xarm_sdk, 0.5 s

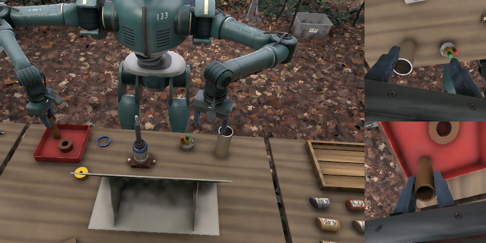R 357 -354 860, 0 1 -100, 100 -8 0, 27. L 450 245 983, -1 1 -100, -37 -93 0, 78. Base. Camera 1048 154 1633, -69 0 -73, -4 100 4
right.set_servo_cartesian([356.5, -354.2, 859.9, 179.8, -0.5, 85.4])
right.set_gripper_position(207)
left.set_servo_cartesian([449.5, 244.6, 982.7, -179.8, 0.5, -21.5])
left.set_gripper_position(606)
base.move(0.0, 0.0, 0.0)

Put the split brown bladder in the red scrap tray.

right.set_servo_cartesian([356.4, -354.3, 858.9, 179.8, -0.5, 85.4])
right.set_gripper_position(330)
left.set_servo_cartesian([449.4, 244.7, 982.6, -179.8, 0.5, -21.5])
base.move(-0.1, 0.0, 0.0)
